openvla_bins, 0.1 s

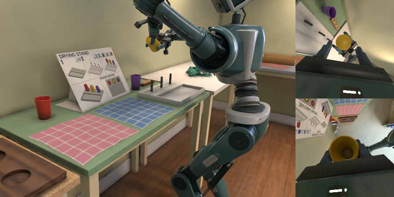R 31 -297 1383, -52 48 -71, 85 32 -42, 66. L 20 -337 1301, -8 29 95, -10 -95 29, 76. Base. Camera 436, 3 -95 -31

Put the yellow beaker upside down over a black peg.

128 128 128 128 128 128 130 127 131 135 128 128 128 175 128 128 128
